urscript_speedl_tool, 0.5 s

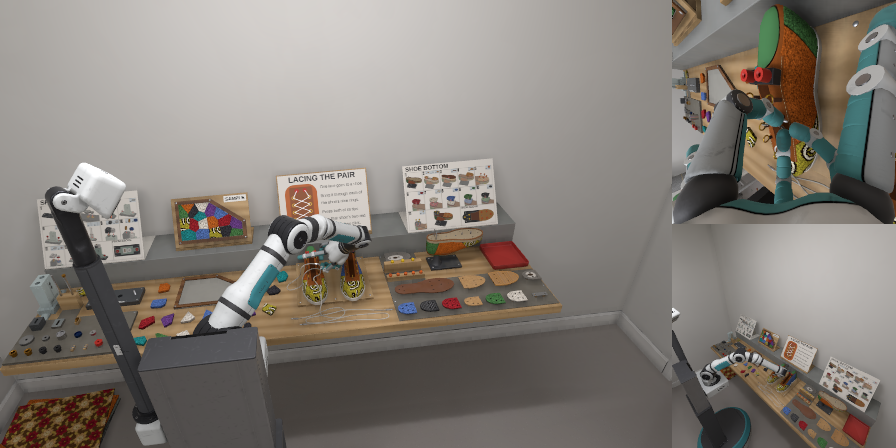R -112 1083 1452, -64 70 33, 36 65 -67, 13, tips 0 -14 133, 110 -36 132, 8 12 132, -9 12 133, -113 -37 129. Base. Camera 1203, -3 53 85, 100 5 0

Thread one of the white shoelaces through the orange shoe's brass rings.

speedl(in_tool([-0.018, 0.011, -0.018, 0.00, 0.00, 0.00]), a=5)
rq_move(233)
set_thumb([0.000, 0.000, 0.000])
set_index([0.000, 0.000, 0.000])
set_middle([0.000, 0.000, 0.000])
set_ring([0.000, 0.000, 0.000])
set_little([0.000, 0.000, 0.000])
set_base([0.000, 0.000, 0.000])
